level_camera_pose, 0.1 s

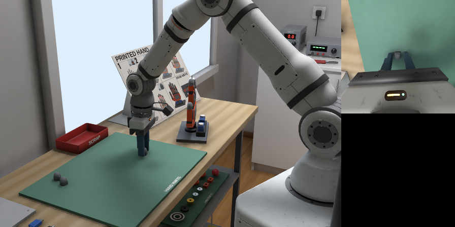R -87 574 1166, 1 100 0, -27 0 -96, 32. Base. Camera 600, 0 36 93, 100 0 0
R478643542501600500473500404032 B500500500

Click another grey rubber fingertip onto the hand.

R478644542501600500473500404032
